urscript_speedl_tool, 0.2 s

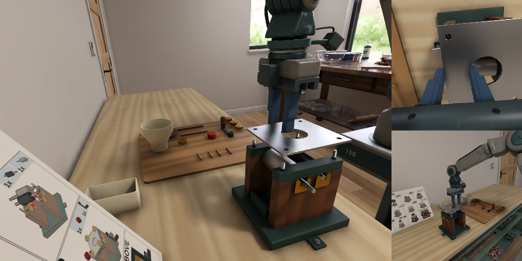R 160 157 394, 0 100 0, 27 0 -96, 35. Base. Camera 342, -2 39 92, 100 6 0

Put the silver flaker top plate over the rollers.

speedl(in_tool([-0.005, -0.004, 0.058, 0.00, 0.00, 0.00]), a=5)
rq_move(199)
set_base([0.000, 0.000, 0.00])
